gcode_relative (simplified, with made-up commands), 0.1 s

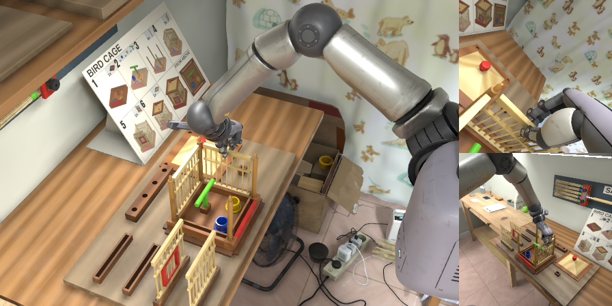R 483 -343 172, -4 -3 -100, -31 -95 4, 3, tips 12 30 105, 22 45 106, 6 47 106, -8 29 54. Base. Camera 278 583 1019, 15 -73 -67, -98 -21 0

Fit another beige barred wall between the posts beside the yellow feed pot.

G91 G1 X0.0 Y0.0 Z0.0 A0.0 B0.0 C0.0 S4.0
M100 (thumb) 0.4 -1.5 0.1
M100 (index) 0.2 2.3 0.2
M100 (middle) -0.1 2.3 0.2
M100 (ring) 0.0 0.6 -1.5
